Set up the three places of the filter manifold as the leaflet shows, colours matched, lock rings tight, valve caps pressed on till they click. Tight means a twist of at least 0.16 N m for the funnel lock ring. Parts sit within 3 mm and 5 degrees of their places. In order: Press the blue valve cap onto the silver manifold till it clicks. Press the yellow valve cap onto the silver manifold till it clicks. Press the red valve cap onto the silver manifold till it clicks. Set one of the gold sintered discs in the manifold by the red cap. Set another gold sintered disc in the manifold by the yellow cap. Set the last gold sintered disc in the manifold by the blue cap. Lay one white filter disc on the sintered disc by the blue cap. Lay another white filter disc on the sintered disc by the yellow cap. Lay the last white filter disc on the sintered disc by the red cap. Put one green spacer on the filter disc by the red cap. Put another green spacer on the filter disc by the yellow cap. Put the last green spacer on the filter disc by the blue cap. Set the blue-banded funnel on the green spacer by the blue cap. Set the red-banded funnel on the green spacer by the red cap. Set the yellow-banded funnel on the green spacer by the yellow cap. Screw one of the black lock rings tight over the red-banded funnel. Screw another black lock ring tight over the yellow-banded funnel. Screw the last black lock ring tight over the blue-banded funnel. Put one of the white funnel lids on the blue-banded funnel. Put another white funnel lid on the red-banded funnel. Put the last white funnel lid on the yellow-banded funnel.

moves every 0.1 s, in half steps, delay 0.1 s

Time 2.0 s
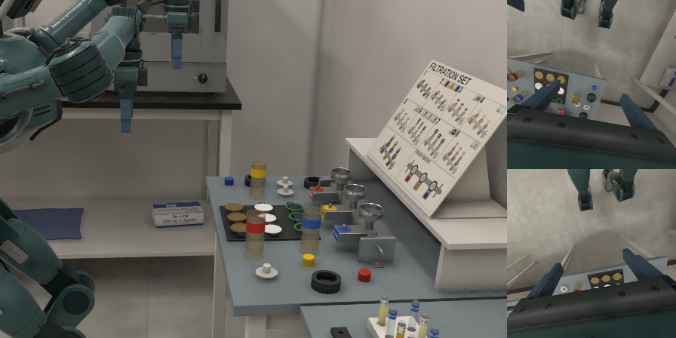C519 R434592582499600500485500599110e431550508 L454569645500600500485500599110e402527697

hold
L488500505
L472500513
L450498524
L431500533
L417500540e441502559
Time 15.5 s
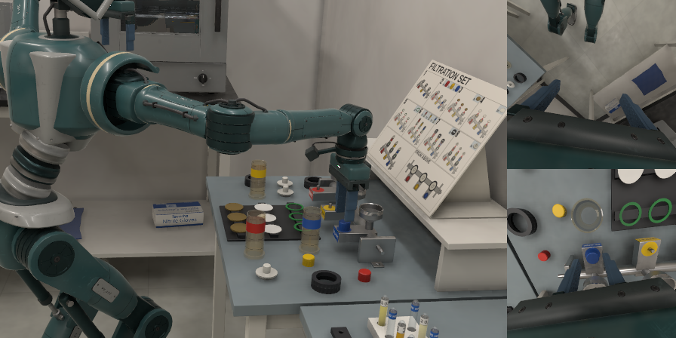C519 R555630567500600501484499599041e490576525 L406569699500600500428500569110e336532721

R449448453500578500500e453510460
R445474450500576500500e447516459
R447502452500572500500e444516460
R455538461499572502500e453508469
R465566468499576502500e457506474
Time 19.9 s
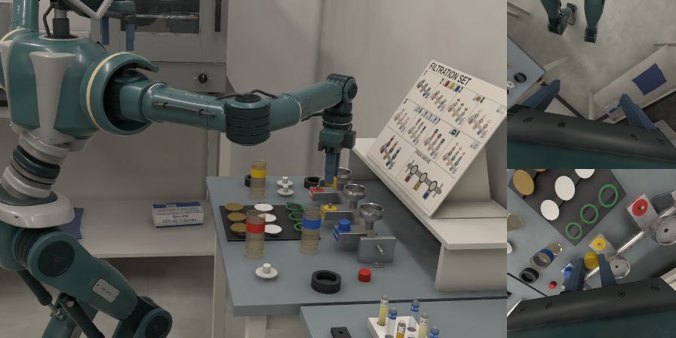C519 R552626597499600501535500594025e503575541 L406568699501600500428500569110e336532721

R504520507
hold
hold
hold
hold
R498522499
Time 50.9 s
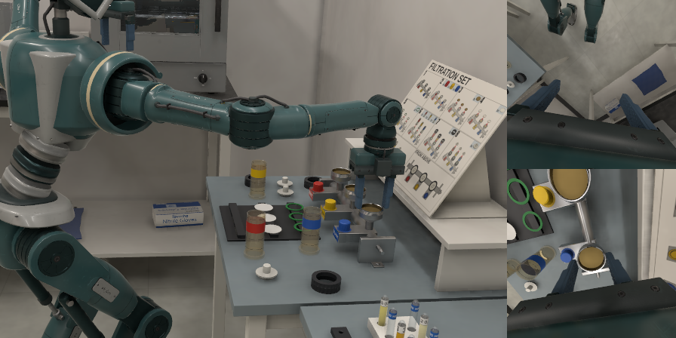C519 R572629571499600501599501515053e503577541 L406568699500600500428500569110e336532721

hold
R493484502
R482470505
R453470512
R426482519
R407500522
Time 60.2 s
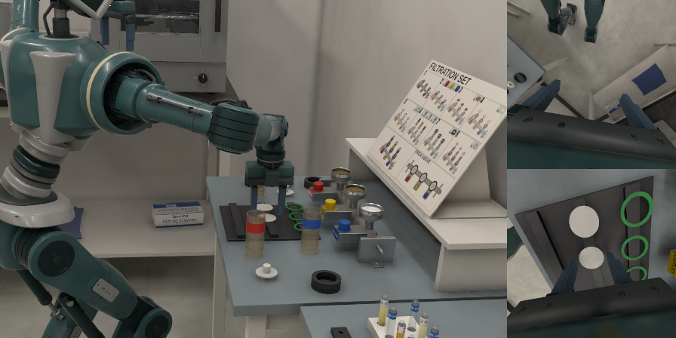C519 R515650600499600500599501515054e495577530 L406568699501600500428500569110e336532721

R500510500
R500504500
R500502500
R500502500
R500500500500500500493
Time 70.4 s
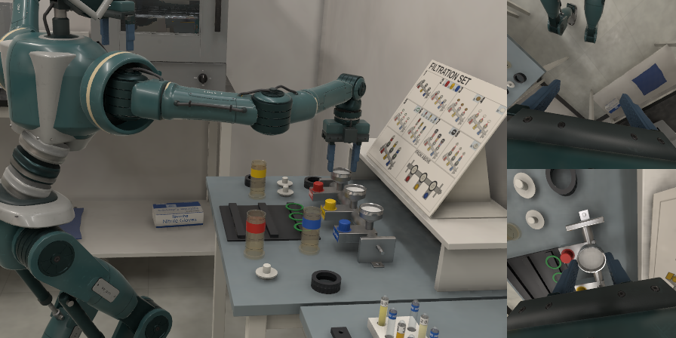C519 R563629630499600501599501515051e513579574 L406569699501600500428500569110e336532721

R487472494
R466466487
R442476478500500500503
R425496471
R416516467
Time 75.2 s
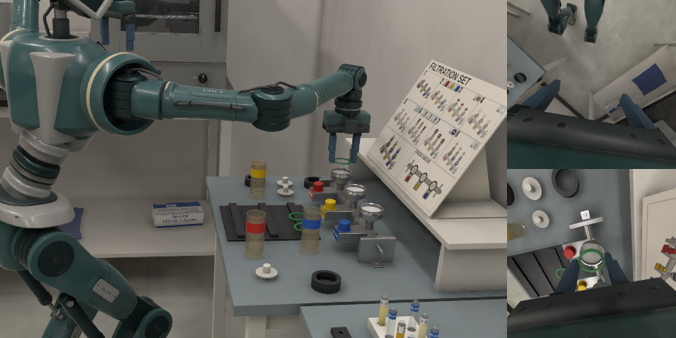C519 R562625630499600501599501515047e513578574 L406568699501600500428500569110e336532721

R501524498
R500516500
R500508500500500500504
hold
R500502500
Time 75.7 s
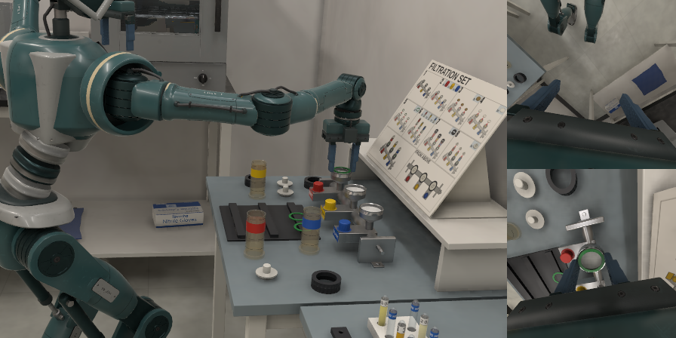C519 R562629630499600501599501515051e513580574 L406568699501600500428500569110e336532721

hold
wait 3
R495486497
R489472489
R469472471
R449484453500500500503e487490424
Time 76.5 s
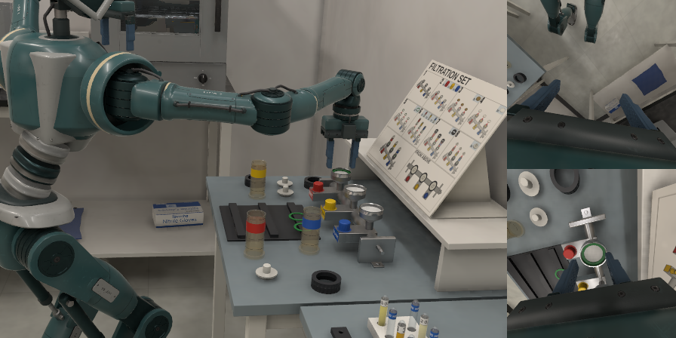C519 R559625627499600501599501515051e513578569 L406569699500600500428500569110e336532721

R436502439
R429520433
R427538433
R432548436
R440558445
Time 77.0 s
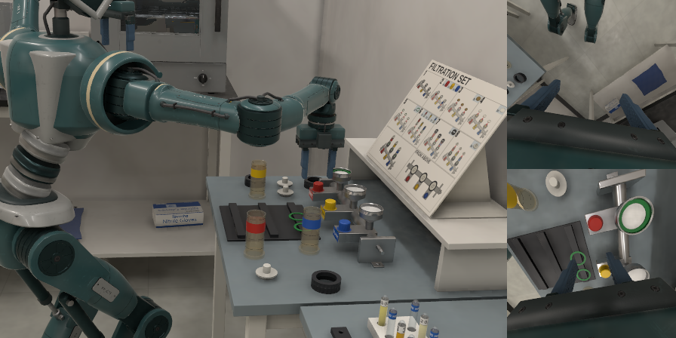C519 R541631610500600500599500515054e505578545 L406569699500600500428500569110e336531721

R452566456
R470560473
R487544488
R497522497
hold
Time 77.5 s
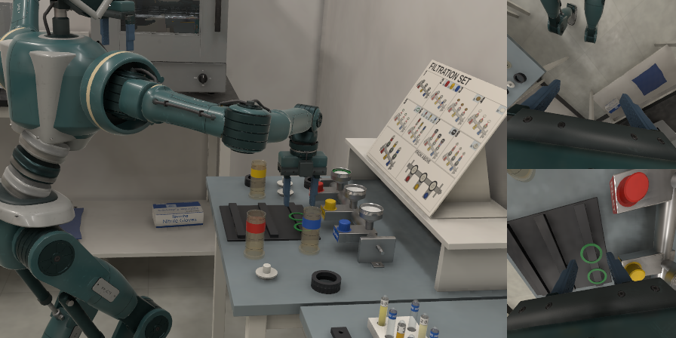C519 R534644604499600500599501515054e500579538 L406569699500600500428500569110e336531721

R500500500
hold
R500502500
R500516500
R500530500
R500534500
R500528500
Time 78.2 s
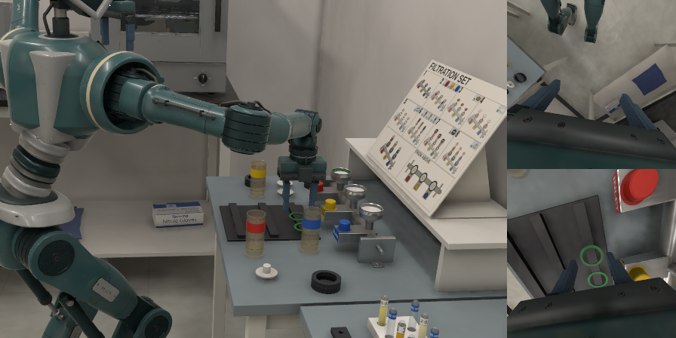C519 R534648604499600500599501515054e501580538 L406568699501600500428500569110e336531721

R500516500
R500508500
hold
hold
R500500500500500500491
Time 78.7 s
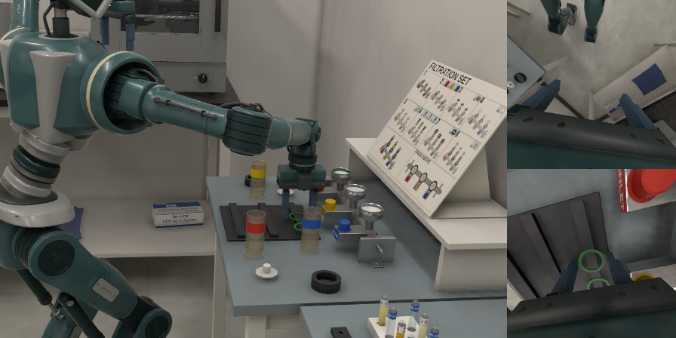C519 R534652604499600500599501515054e501580539 L406568699501600500428500569110e336531721

hold
hold
hold
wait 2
R502480501
R504458499
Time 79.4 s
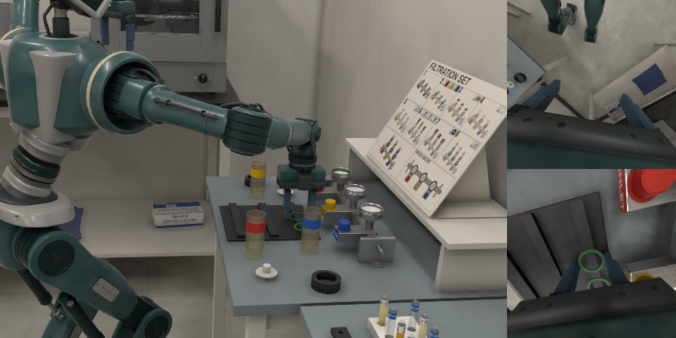C519 R534650603499600500599501515047e501580538 L406569699500600500428500569110e336531721

R513434499
R523420498
R542416497
R557422495
R574434493
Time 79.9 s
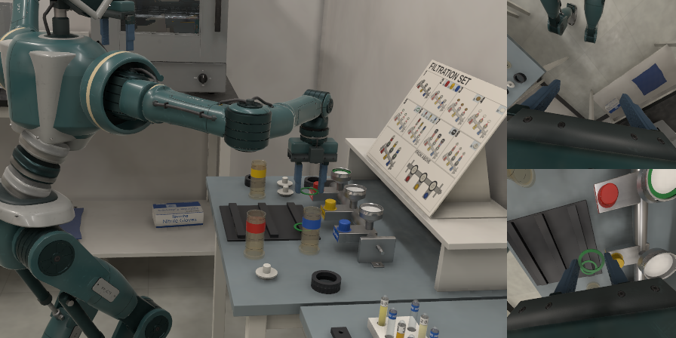C519 R543630603499600501599501515047e502578540 L406568699501600500428500569110e336531721

R583448491e526492542
R587466492e526494549
R585482494e527494553
R566498493
R543506495
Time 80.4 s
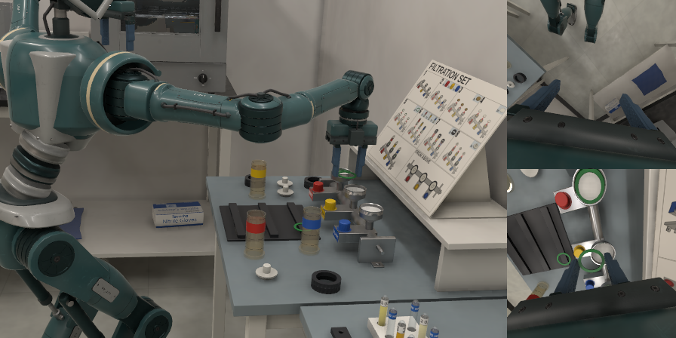C519 R564622601498600501599502515047e508576552 L406569699500600500428500569110e336532721

R521508498
hold
hold
hold
R501514498
R500528500
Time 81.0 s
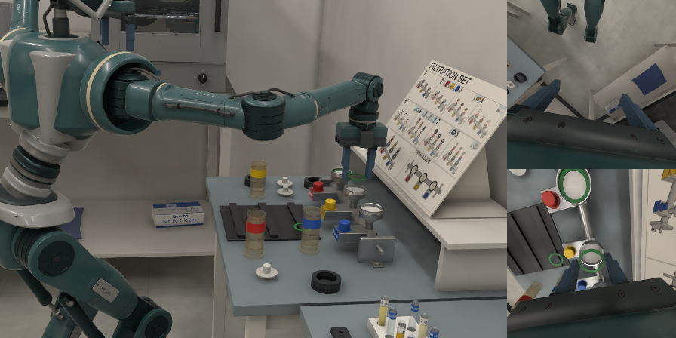C519 R567623601499600501599501515047e509577554 L406568699501600500428500569110e336532721

R500530500
R500524500
R500514500
R500508500500500500504
hold
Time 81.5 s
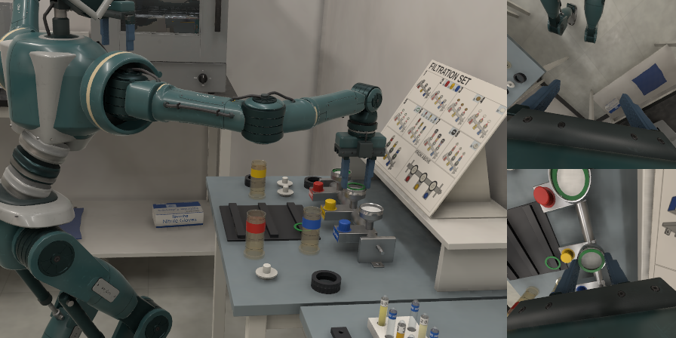C519 R567629601499600501599501515047e509578554 L406568699500600500428500569110e336532721

hold
hold
R494486498
R485472494
R462466486
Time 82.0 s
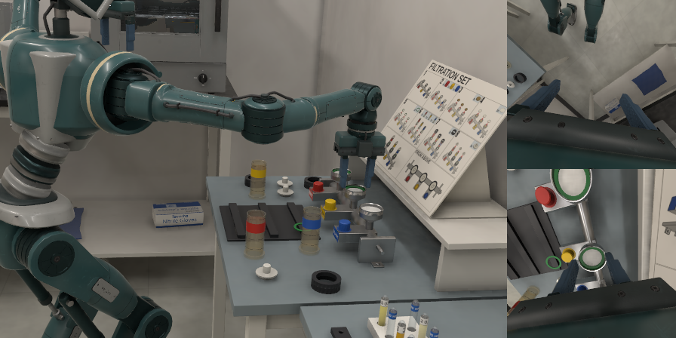C519 R566626600499600501599501515051e508578552 L406569699500600500428500569110e336532721

R440476476500500500503
R423496469
R416516465
R416536467
R423554469
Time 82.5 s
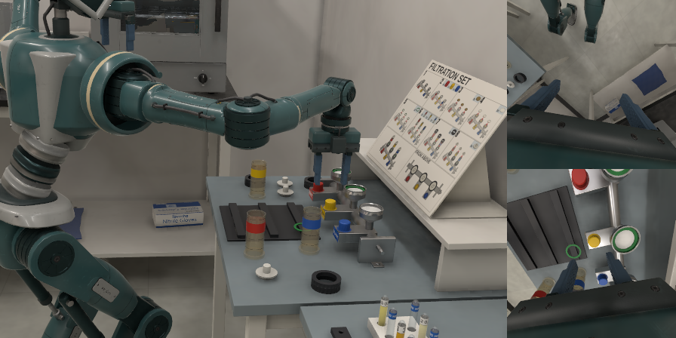C519 R546627592500600500599500515054e498576534 L406568699500600500428500569110e336532721

R442568476
R461574485
R479562492
R491544495
R498522499
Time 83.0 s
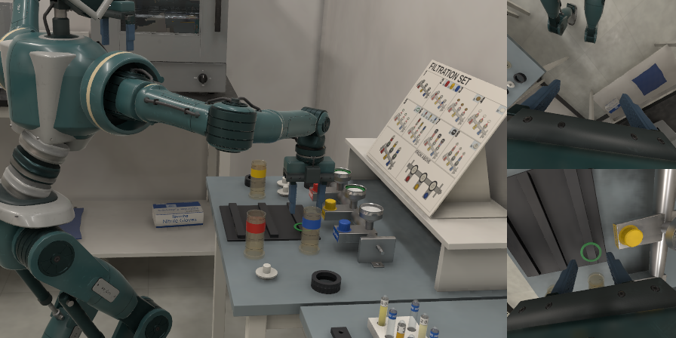C519 R537643588499600500599501515054e493576528 L406568699500600500428500569110e336532721

hold
hold
hold
R500516500
R500532500
R500534500
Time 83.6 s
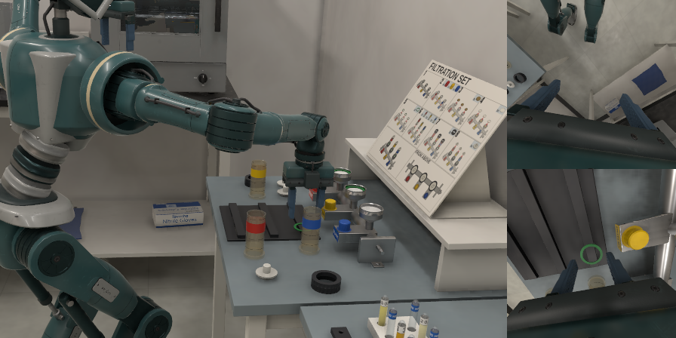C519 R537647588499600500599501515054e494576529 L406568699501600500428500569110e336532721

R501526498
R501516498
R500508500
hold
R500502500
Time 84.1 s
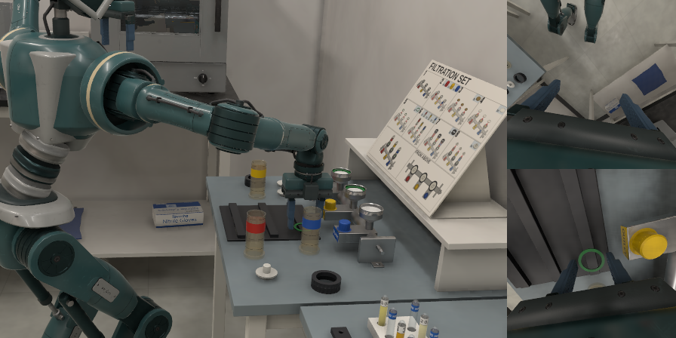C519 R537652588499600500599501515054e495577530 L406568699501600500428500569110e336532721

R500500500500500500491
hold
hold
R500500500
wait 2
R501480498
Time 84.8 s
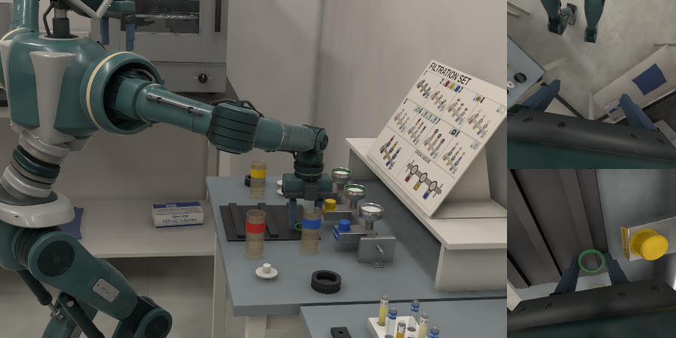C519 R537652588499600500599501515047e495577530 L406568699501600500428500569110e336532721

R505456497
R521432491
R538420481
R555422471
R567432466
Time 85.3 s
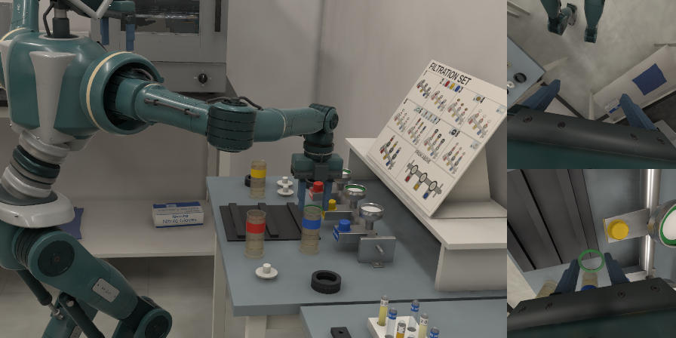C519 R544635584499600501599501515047e494575529 L406568699501600500428500569110e336532721

R576442463
R584452458
R586462457
R579474459
R562490469e526498536
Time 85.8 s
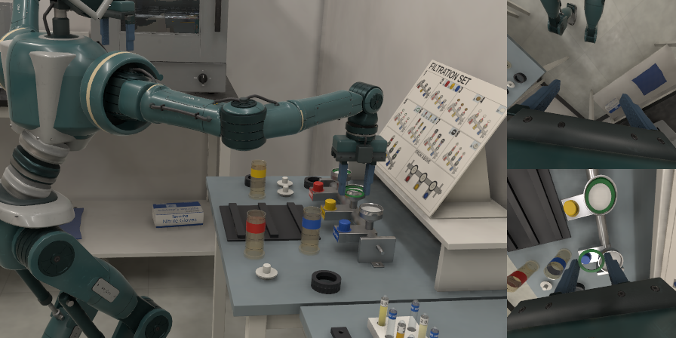C519 R566622574499600501599501515047e501577538 L406568699501600500428500569110e336532721

R541504480e516496525
R522506489
hold
hold
hold
R500514500
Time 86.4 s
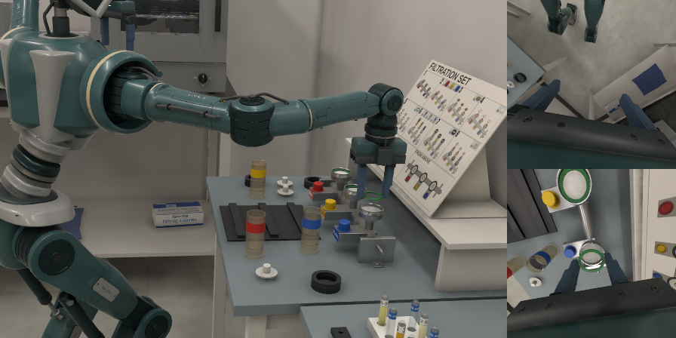C519 R571623571499600501599501515047e503576542 L406569699501600500428500569110e336531721

R500528500
R501530498
R501522498
R500514500
R499508502500500500504
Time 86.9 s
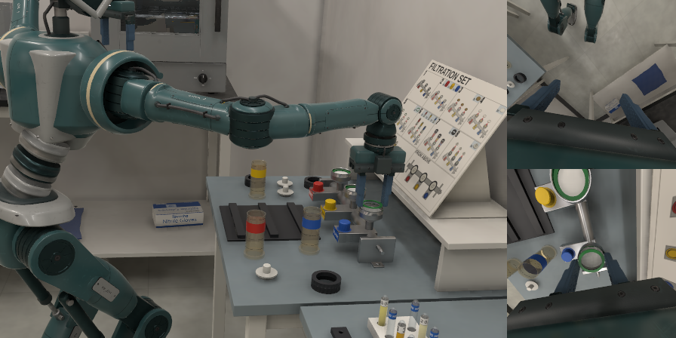C519 R571629571499600501599501515047e503577541 L406568699501600500428500569110e336531721

hold
hold
hold
R494490498
R484478498500500500509
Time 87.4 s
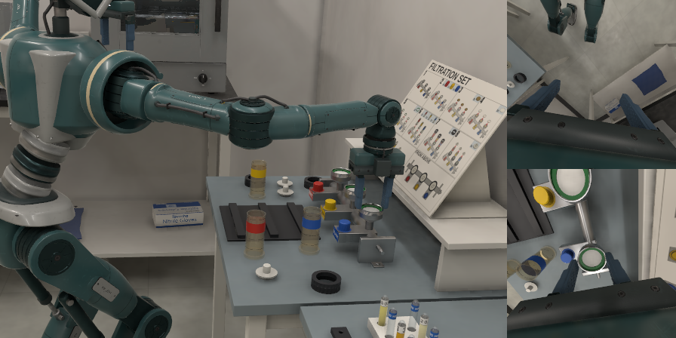C519 R571629571499600501599501515051e503577541 L406569699500600500428500569110e336531721

R458472493
R432476490500502500507
R414484487
R406488487502502501500e442490432
R409496486e440494438
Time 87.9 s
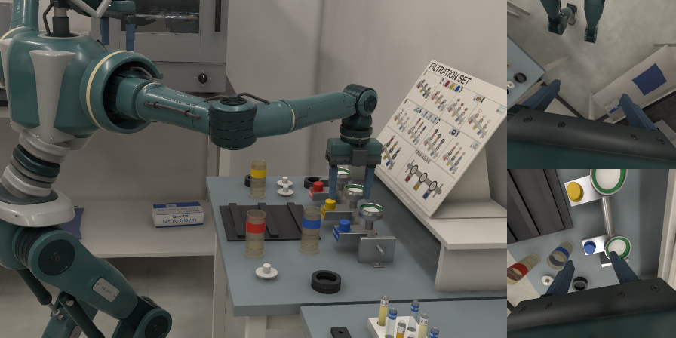C519 R553623568500600501599500514066e491574526 L406569699500600500428500569110e336532721

R414502487499502502500e445496450
R436508491
R458512493
R480510497
hold
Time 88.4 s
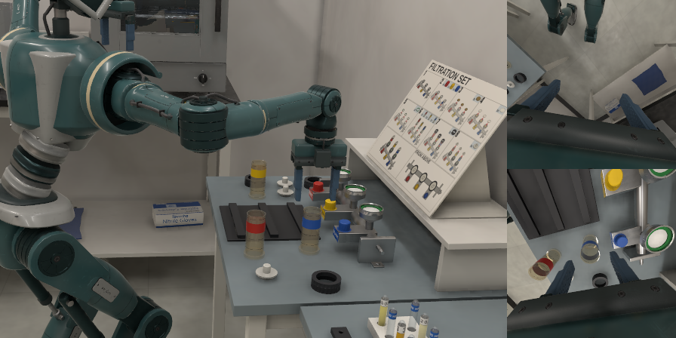C519 R538625566500600500599500513066e481573517 L406568699500600500428500569110e336532721

hold
hold
R500522500
R500544500
R500560500
R502564501
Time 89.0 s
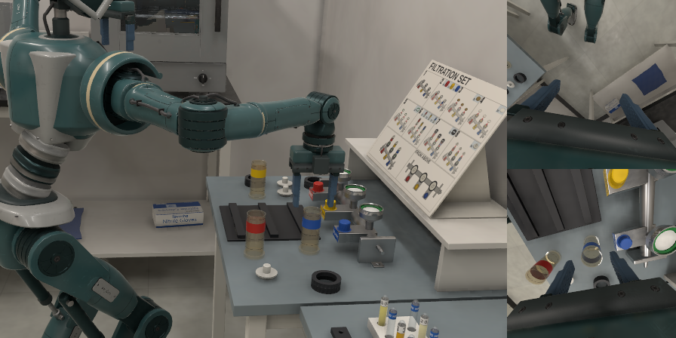C519 R538631566499600500599501513066e481572518 L406568699501600500428500569110e336532721

R500558500
R500544500500500500471
R501524498
R500510500
hold
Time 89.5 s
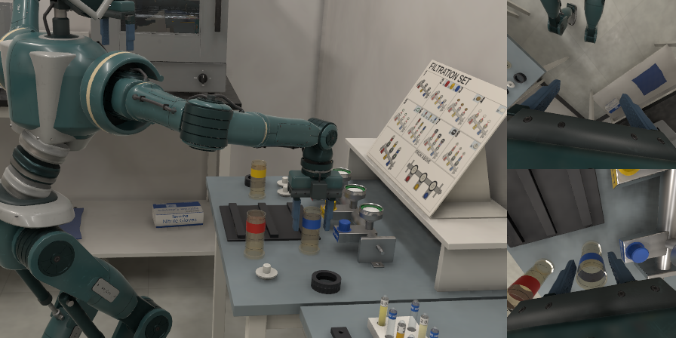C519 R539643566499600500599501513050e483572519 L406568699501600500428500569110e336532721

hold
hold
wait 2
R501480498
R504456499
R512430503
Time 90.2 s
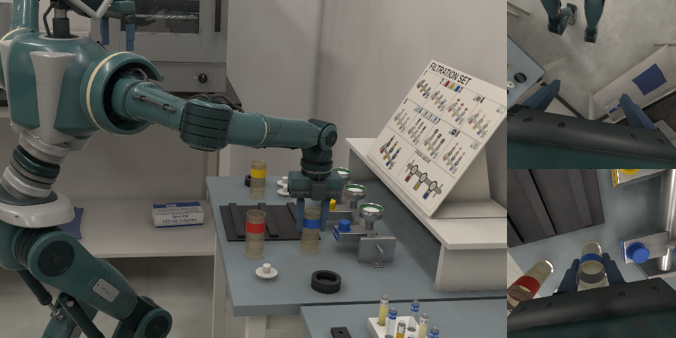C519 R538640566499600500599501513040e482572518 L406568699500600500428500569110e336532721

R524416504e512510508
R544412508500498500500
R559420510
R574434512
R584446512
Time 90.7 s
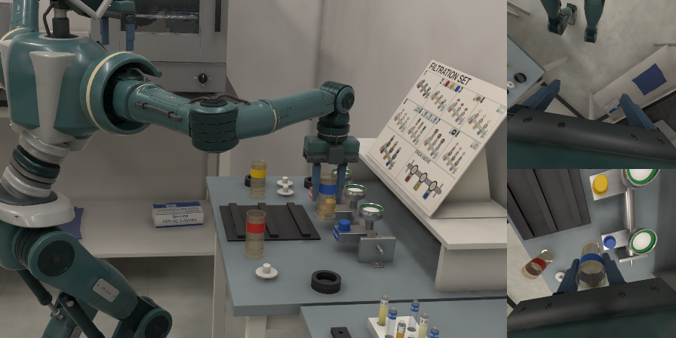C519 R549619568499600501599501514040e491574526 L406568699501600500428500569110e336532721

R589460514500498500500
R588476513
R568494510
R546506506
R524508502
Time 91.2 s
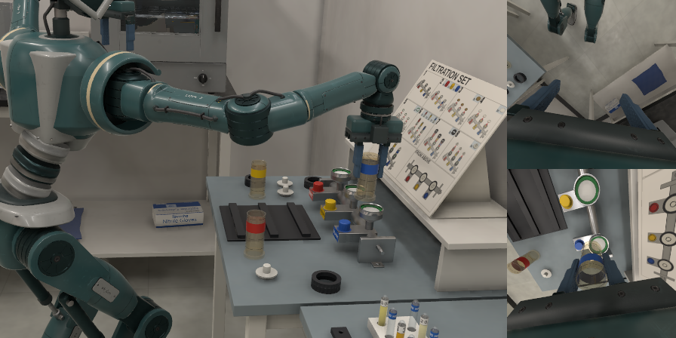C519 R570611571498600501599502515040e504575543 L406569699501600500428500569110e336532721

hold
hold
hold
hold
R500510500
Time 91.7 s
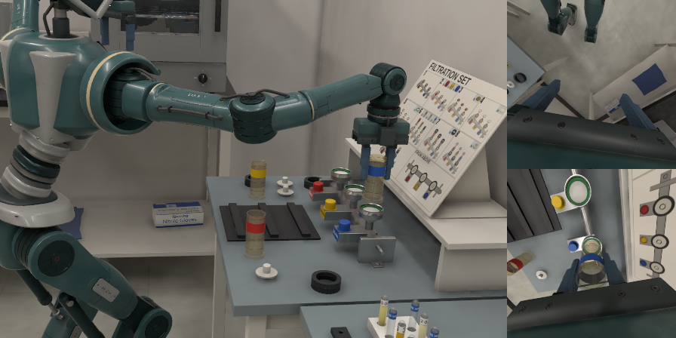C519 R572612571499600501599501515040e504575544 L406568699501600500428500569110e336532721

R500520500
R500520500
R500514500
R500510500
R500510500
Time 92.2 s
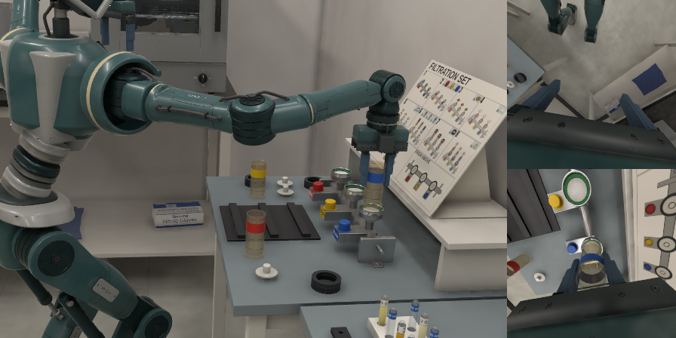C519 R572616571499600501599501515040e504576543 L406568699501600500428500569110e336532721

R500510500
R500508500500500500520
hold
hold
hold
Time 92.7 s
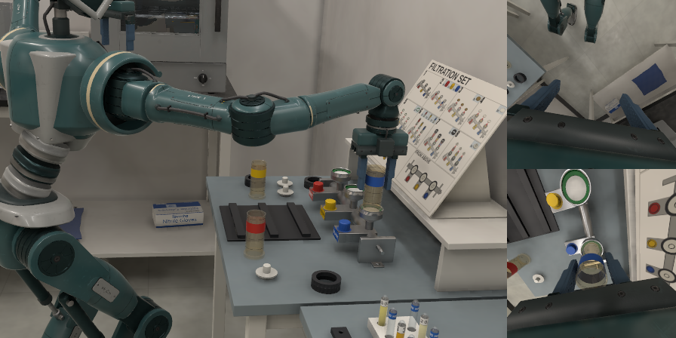C519 R572618571499600501599501515059e504576543 L406568699501600500428500569110e336532721

hold
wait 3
R500476500
R500452500
R498434499
R492432498
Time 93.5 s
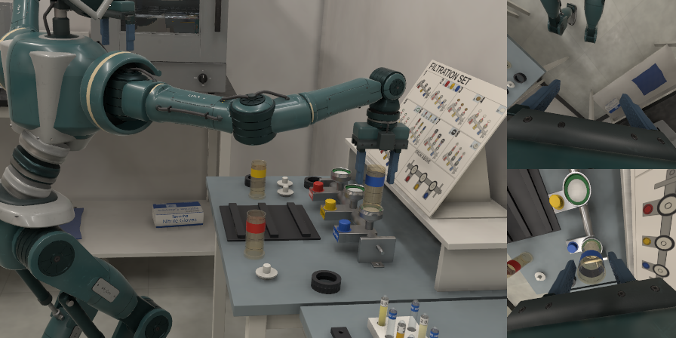C519 R571611571499600501599501515060e504574544 L406568699501600500428500569110e336532721

R471446494
R443464489500500500503
R416484481500502500500
R398502479
R388516476499502502500
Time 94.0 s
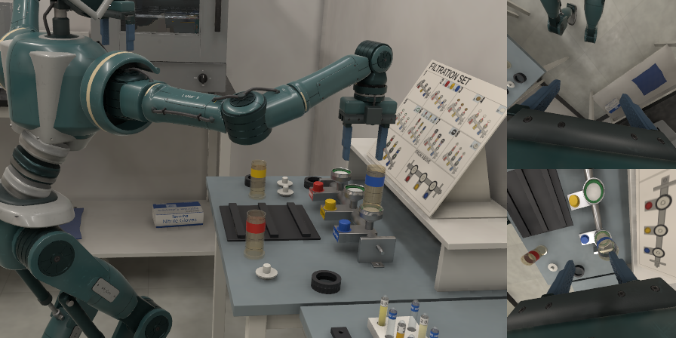C519 R557601568500600501599500514063e495574530 L406569699500600500428500569110e336532721

R390524477501504502503e422504421
R392532479e419506431
R392538479501502502500e411500437
R394544478499502502500e407488444
R398548479e407492452
